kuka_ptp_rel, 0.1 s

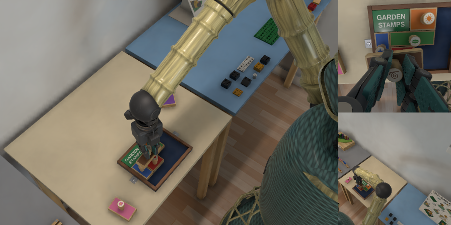R joints 144 5 54 110 -39 -57 101, 563 147 140, 0 1 -100, -51 -86 -1, 18. Torso joints 432. Camera 246 648 1170, 25 -52 -81, -90 -44 0

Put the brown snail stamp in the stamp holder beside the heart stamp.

PTP_REL {A1 0.36, A2 -0.62, A3 0.03, A4 1.53, A5 -0.29, A6 1.65, A7 2.60}
GRIP(10.0)
